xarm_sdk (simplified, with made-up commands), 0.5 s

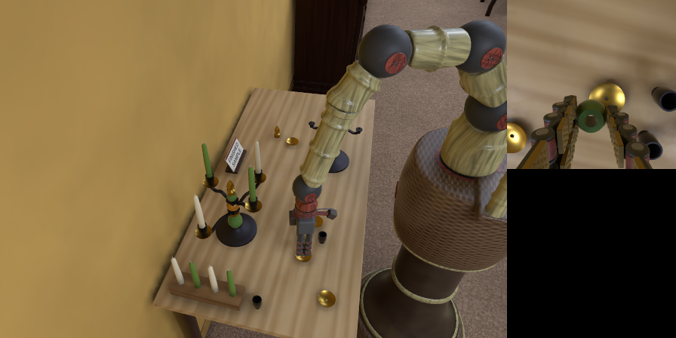R 456 279 102, 0 1 -100, 34 -94 -1, 31. Base. Camera 301 1000 1177, 28 -66 -70, -94 -35 -5
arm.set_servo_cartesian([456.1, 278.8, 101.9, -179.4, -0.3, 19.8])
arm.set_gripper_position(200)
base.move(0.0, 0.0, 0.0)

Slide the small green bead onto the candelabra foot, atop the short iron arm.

arm.set_servo_cartesian([462.1, 152.0, 141.2, -180.0, 0.1, 15.8])
arm.set_gripper_position(0)
base.move(0.0, 0.1, 0.0)
